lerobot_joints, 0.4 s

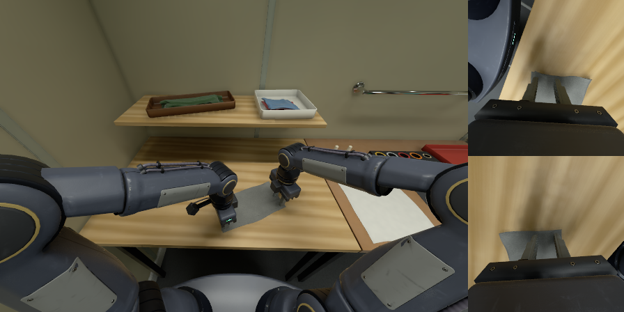R joints -5 15 10 111 -25 62 -83, 394 -175 19, 0 0 -100, -93 -37 0, 32. L joints -49 19 -10 117 -14 58 -19, 309 34 21, 0 0 -100, 93 38 0, 32. Torso joints 309. Base. Head 0 42. Camera 55 -1 549, 74 0 -67, 0 -100 0
{"right_j1.pos": -5.0, "right_j2.pos": 15.4, "right_j3.pos": 10.3, "right_j4.pos": 110.6, "right_j5.pos": -25.4, "right_j6.pos": 62.0, "right_j7.pos": -83.4, "right_grip.pos": 29, "left_j1.pos": -48.9, "left_j2.pos": 18.7, "left_j3.pos": -9.6, "left_j4.pos": 116.9, "left_j5.pos": -14.4, "left_j6.pos": 58.1, "left_j7.pos": -19.1, "left_grip.pos": 29, "t1.pos": 308.6, "forward.pos": 0.0, "left.pos": 0.0, "turn_left.pos": 0.0, "pan.pos": -0.1, "tilt.pos": 42.1}

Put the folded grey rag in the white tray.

{"right_j1.pos": -6.7, "right_j2.pos": 13.4, "right_j3.pos": 9.9, "right_j4.pos": 109.3, "right_j5.pos": -23.0, "right_j6.pos": 64.9, "right_j7.pos": -74.2, "right_grip.pos": 29, "left_j1.pos": -46.4, "left_j2.pos": 18.3, "left_j3.pos": -7.5, "left_j4.pos": 112.7, "left_j5.pos": -14.2, "left_j6.pos": 62.2, "left_j7.pos": -30.9, "left_grip.pos": 29, "t1.pos": 308.8, "forward.pos": 0.0, "left.pos": 0.1, "turn_left.pos": 0.0, "pan.pos": -0.1, "tilt.pos": 42.2}
